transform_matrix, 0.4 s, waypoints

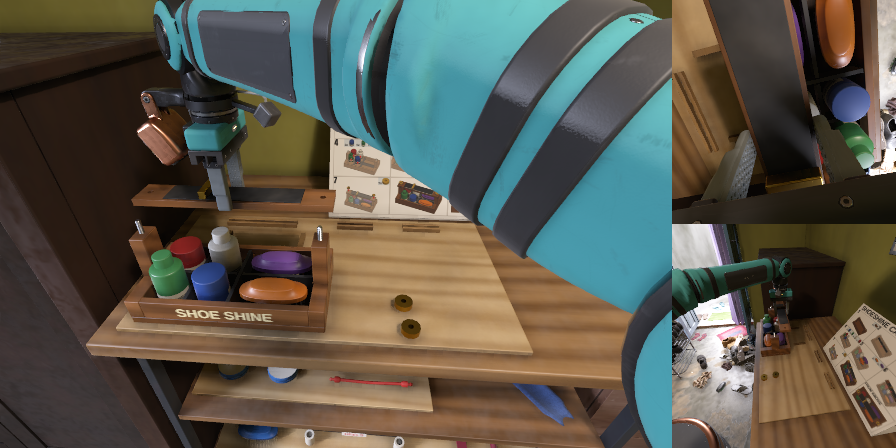R 482 710 982, 0 0 -100, -95 -30 0, 51. Camera 98 366 1245, 77 32 -55, 38 -92 -1
matrix: 0.302 -0.953 0.003 0.482 -0.953 -0.302 0.001 0.710 0.000 -0.003 -1.000 0.982; gripper: 0.051

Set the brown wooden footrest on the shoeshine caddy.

matrix: 0.302 -0.953 0.004 0.436 -0.953 -0.302 0.002 0.694 -0.001 -0.004 -1.000 0.981; gripper: 0.041
